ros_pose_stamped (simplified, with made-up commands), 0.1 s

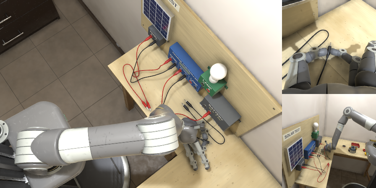R 629 -241 10, 50 -60 -62, -68 -72 14, 7, tips 0 -17 158, 30 121 161, 0 13 161, -30 125 157. Base. Camera 272 -275 1388, 15 26 -95, 85 -52 0
pose: {position: {x: 0.6294, y: -0.2408, z: 0.0098}, orientation: {x: 0.848, y: -0.306, z: 0.374, w: 0.218}}
gripper: {position: 0.0068}
thumb: {thumb_x: 0.0000, thumb_y: -0.0169, thumb_z: 0.1576}
index: {index_x: 0.0303, index_y: 0.1207, index_z: 0.1606}
middle: {middle_x: 0.0000, middle_y: 0.0133, middle_z: 0.1606}
ring: {ring_x: -0.0303, ring_y: 0.1245, ring_z: 0.1572}
base: {forward: 0.0000, left: 0.0000, turn_left: 0.000}

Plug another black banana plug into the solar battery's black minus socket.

pose: {position: {x: 0.6282, y: -0.2428, z: 0.0067}, orientation: {x: 0.844, y: -0.313, z: 0.369, w: 0.231}}
gripper: {position: 0.0000}
thumb: {thumb_x: 0.0000, thumb_y: -0.0149, thumb_z: 0.1566}
index: {index_x: 0.0303, index_y: 0.1250, index_z: 0.1564}
middle: {middle_x: 0.0000, middle_y: 0.0073, middle_z: 0.1576}
ring: {ring_x: -0.0303, ring_y: 0.1252, ring_z: 0.1566}
base: {forward: 0.0001, left: 0.0000, turn_left: 0.000}
